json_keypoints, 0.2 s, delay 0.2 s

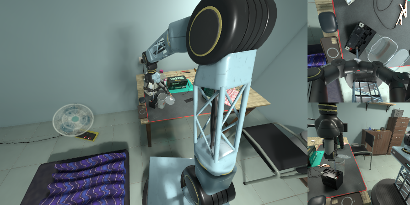R 642 228 938, 1 -7 -100, 9 -99 7, 0, tips 0 -13 157, 30 108 169, 0 9 160, -30 108 169. Base. Head 2 48. Camera 19 206 1496, 67 2 -74, 3 -100 0
{"arm": {"points": [640.2, 236.1, 1057.9, 640.8, 238.0, 937.5, 642.5, 218.1, 938.9], "thumb": [0.0, -13.1, 157.2], "index": [30.3, 107.9, 169.2], "middle": [0.0, 8.5, 159.9], "ring": [-30.3, 108.0, 169.4]}, "base": [0.0, 0.0, 0.000], "head": [0.034, 0.839]}

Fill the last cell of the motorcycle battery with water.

{"arm": {"points": [639.2, 235.1, 1075.8, 639.9, 237.1, 955.4, 641.6, 217.2, 956.7], "thumb": [0.0, -10.1, 155.0], "index": [30.3, 108.6, 169.1], "middle": [0.0, 5.2, 158.6], "ring": [-30.3, 107.7, 169.5]}, "base": [-0.1, 0.0, 0.000], "head": [0.035, 0.839]}
